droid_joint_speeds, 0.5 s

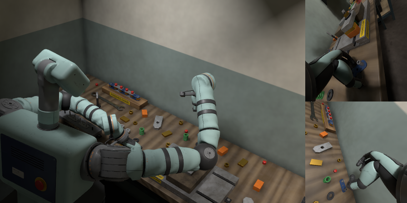R joints 67 65 -21 89 106 -101 37, 609 -306 175, 0 0 -100, 91 41 0, 19, tips 14 17 91, 14 61 92, 5 37 62. L joints 85 18 -74 111 69 -81 73, 357 -154 -3, 0 0 -100, -46 89 0, 18, tips 14 -18 90, 14 -60 91, 5 -36 62. Torso joints 179. Base. Camera -497 -643 942, 75 37 -55, 46 -89 4

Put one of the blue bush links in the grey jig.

[0.00, 0.00, 0.00, 0.00, 0.00, 0.00, 0.00, 0.77, 0.000, 0.000, 0.000, 0.000, 0.000, 0.000, 0.000, 0.000, 0.000, 0.00, 0.00, 0.00, 0.00, 0.00, 0.00, 0.00, 0.89, 0.002, -0.011, 0.000, 0.002, 0.014, 0.001, 0.000, 0.000, 0.000, 0.000, 0.000, 0.000, 0.000]
